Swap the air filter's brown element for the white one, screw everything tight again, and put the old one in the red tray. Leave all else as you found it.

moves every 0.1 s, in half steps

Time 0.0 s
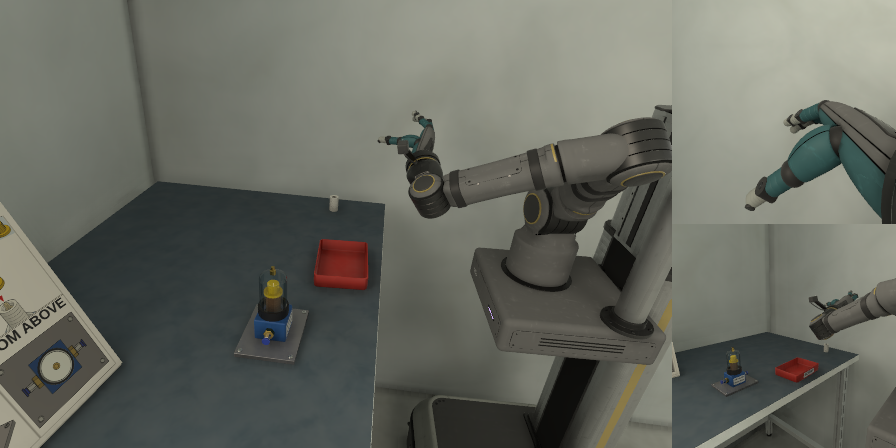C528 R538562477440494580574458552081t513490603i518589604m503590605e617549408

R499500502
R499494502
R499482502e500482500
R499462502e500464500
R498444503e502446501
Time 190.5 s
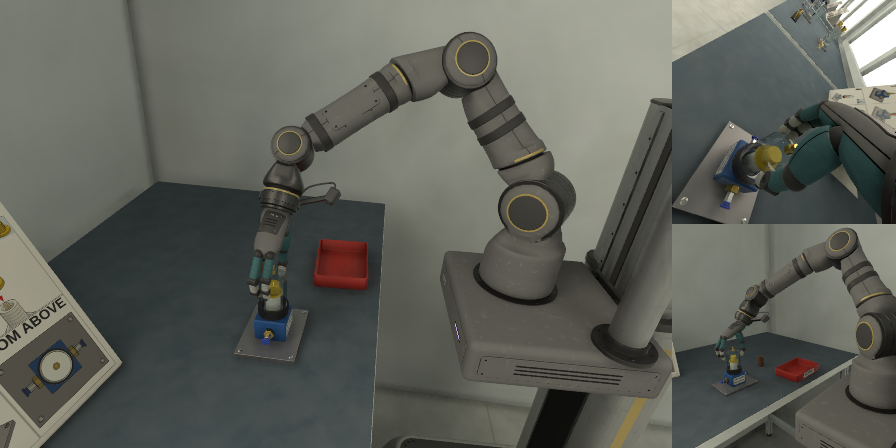C528 R481605394500600501478501403053t513506604i518573606m504572606e555525438

R502500505498358499500
R502500505498358499500
R501500507499364497500t500504500i500497500m500496500
R500502504499384497500t500510500i500492500m500490500
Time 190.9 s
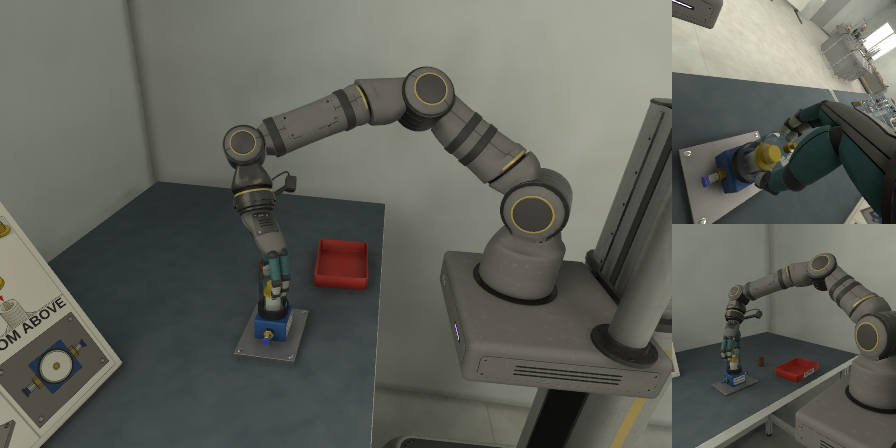C528 R481605394499600499551500414050t513508604i518571606m504570606e541539438

R500502504502410497500t500512500i500489500m500489500
R501500503501444498500t500505500i500490500m500495500
R502500501501472498500t499500500i500499500
Rt500510498i500494498m500496498
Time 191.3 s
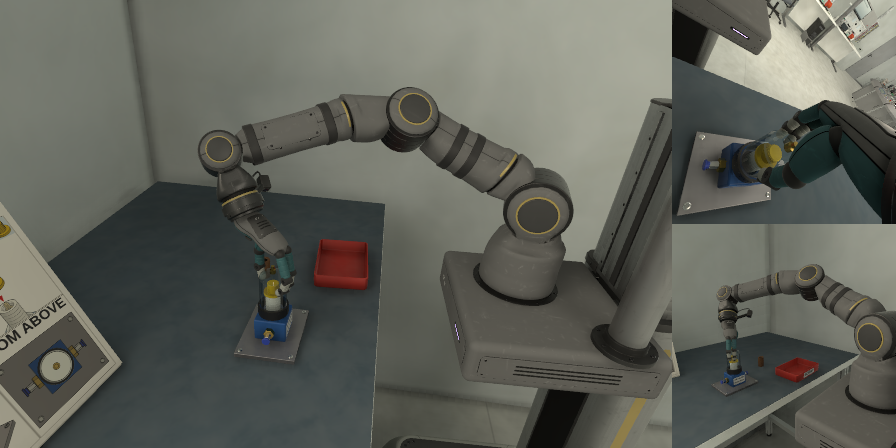C528 R481606394500600499575500433041t513511605i518566606m503565606e534547432

R501500503501504498500t501521495i499488497m500493497
R501500503500520500500t502527493i499484496m500491497
R501498503500542500500
R502498501500576500500t503526494i500483497m501490498
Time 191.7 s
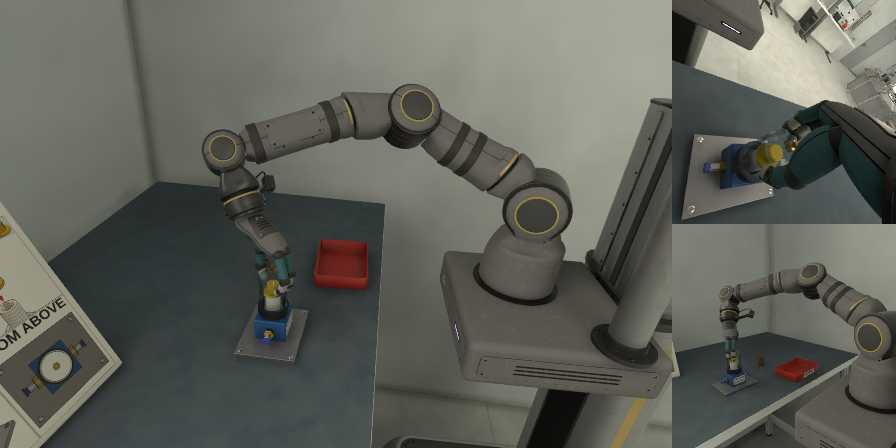C528 R481606394500600500566500425038t512514604i518565605m503564605e535546434

R500498500500608500500
R500498500500630500500
R500498500498640499500
R500498500498642499500
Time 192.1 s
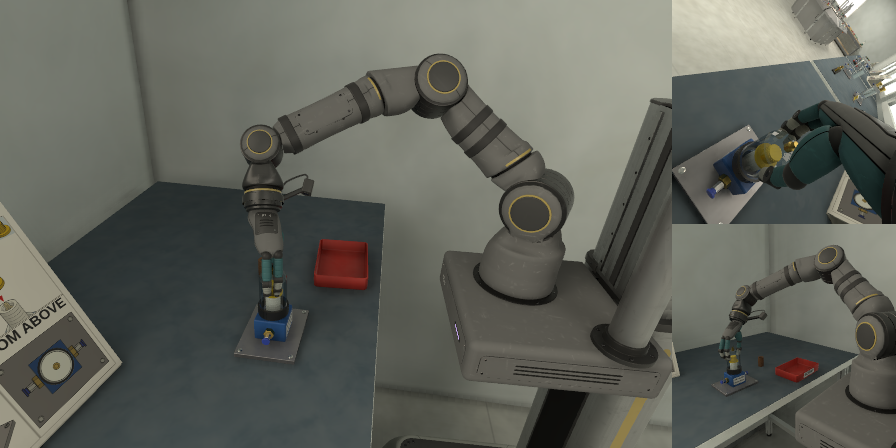C528 R481606394500600500505500400038t512513604i519563605m504563605e546534440

R499500502498644499500
R501500503500644500500
R501500503500640500500
R501500503500626500500
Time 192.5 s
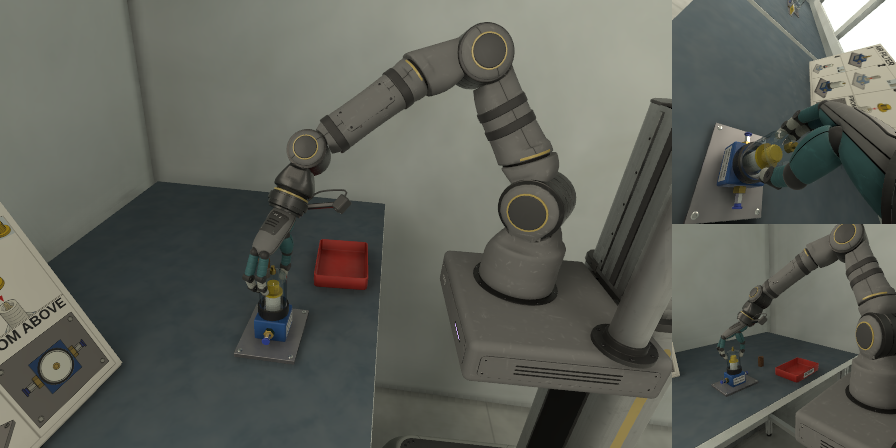C528 R481606394501600500435501424038t511513604i519563605m504563605e560521435

R501500503500612500500t505528493
R501500503502600501500
R501500503501590503500
R500498500499582502500
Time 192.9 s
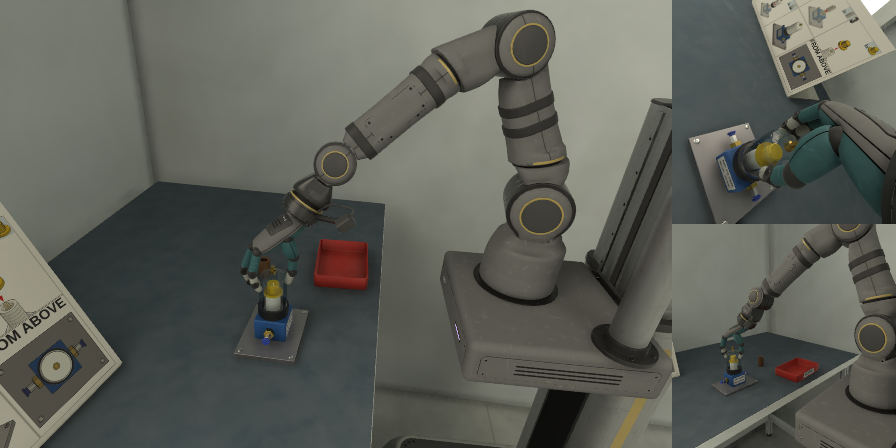C528 R481606394501600501405501469038t513514605i519564605m504563605e567515420

R500498500499578502500e521494427
R500500500500580500500
R498500499502590501500
R497498501503600502500
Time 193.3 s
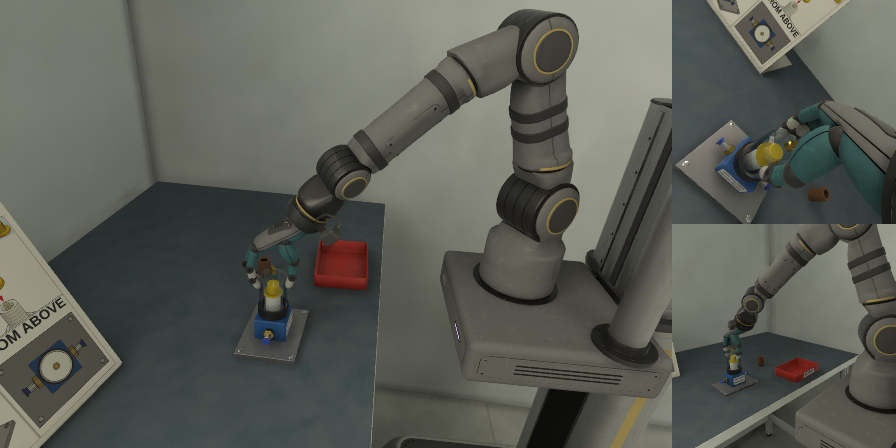C528 R482606394502600498401502513038t512514605i519565606m504564605e570514410

R497498501503614502500
R497498501505628503500
R496498502503636502500
R497498501504642500500
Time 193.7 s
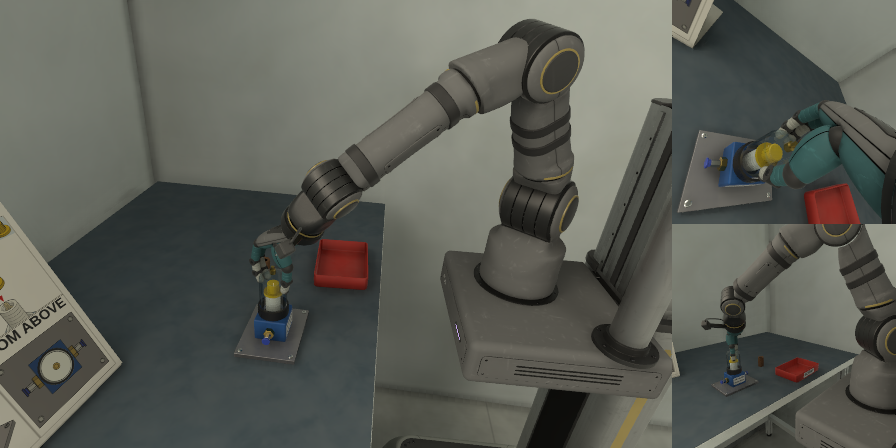C528 R481606395500600498430502572038t512513605i519564606m504563605e567518399

R497498501504644500500
R499498502503644499500t505527493i498484496
R499498502503642499500
R499500502501642498500t505524494i498487497m500493498
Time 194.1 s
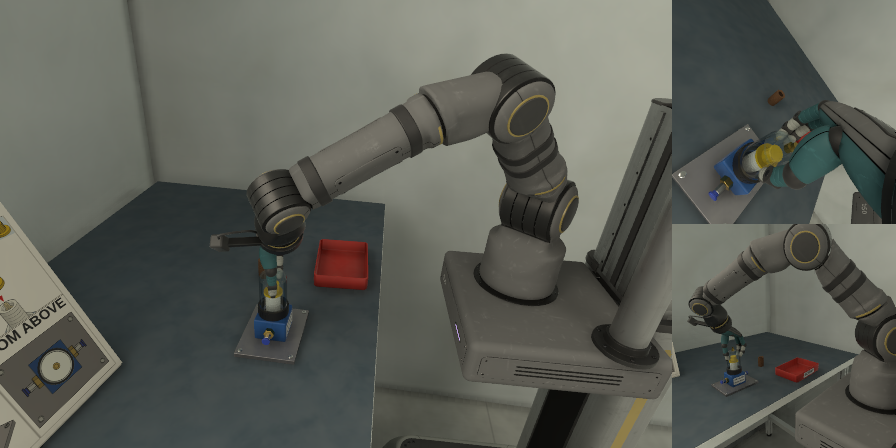C528 R481606395499600499500501600038t512513605i518563605m504563605e556528388

R499500502501624498500t502510499i500494499m500497499
R500500500502602497500t499500500i501500500m500501500
R500498500502568497500t500499500i501501500
R500498500501538498500t501499500i501502500m501502500
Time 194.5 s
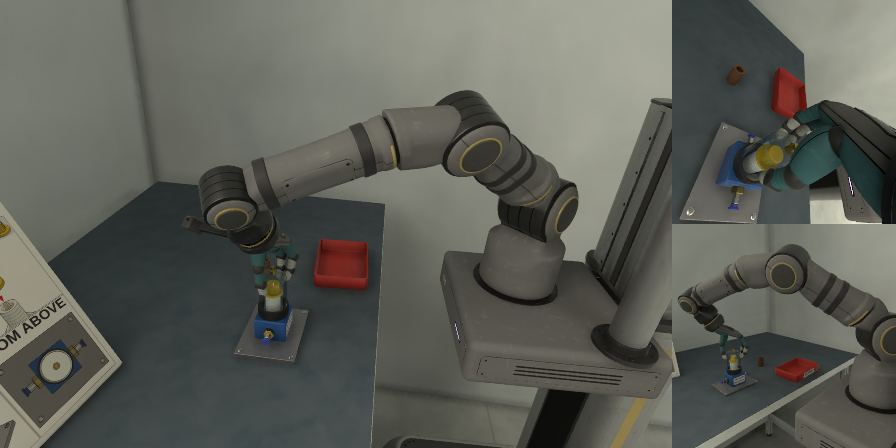C528 R481606395500600500551500586042t510510605i518565605m504565605e545540387

Rt502499500i500503500m500502500
Rt502496500i500505500m500504500
Rt501493500i500507500m500508500
Rt501495500i500505500m500506500
